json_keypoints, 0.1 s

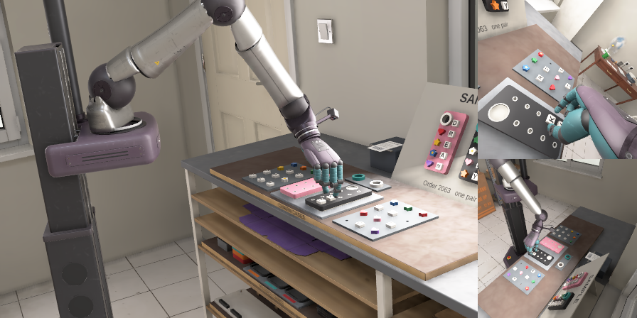R 564 -110 69, 0 0 -100, 34 -94 0, 13, tips 15 27 125, 15 67 125, 6 43 74, -10 40 66, -21 39 59. Base. Camera 145 -1604 639, 12 95 -29, 98 -16 -10
{"arm": {"points": [564.6, -110.4, 189.3, 558.9, -94.8, 69.4, 570.1, -125.8, 69.3], "thumb": [15.3, 27.2, 124.5], "index": [14.8, 66.8, 125.3], "middle": [6.3, 43.4, 73.8], "ring": [-9.7, 39.8, 65.8], "little": [-21.5, 38.6, 59.4]}, "base": [0.0, 0.0, 0.000]}

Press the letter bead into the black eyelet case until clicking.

{"arm": {"points": [560.2, -98.9, 196.7, 554.5, -83.5, 76.8, 565.5, -113.9, 76.7], "thumb": [15.2, 27.3, 124.5], "index": [14.5, 66.8, 125.2], "middle": [5.9, 43.2, 73.3], "ring": [-9.7, 39.8, 66.1], "little": [-21.4, 39.4, 59.8]}, "base": [0.1, 0.0, 0.000]}
